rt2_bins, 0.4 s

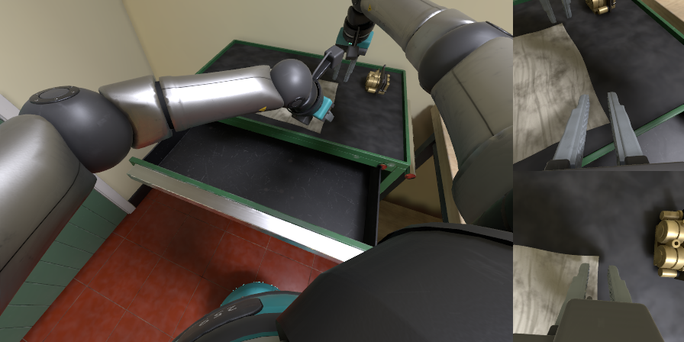R 533 -507 998, 21 -24 -95, -73 -69 1, 24. L 385 -340 1007, 28 -69 -67, -92 -39 1, 24. Camera 77 -28 1329, 54 -22 -81, -38 -92 0

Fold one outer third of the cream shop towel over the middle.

0 131 131 114 128 128 128 180 133 127 113 128 128 128 180
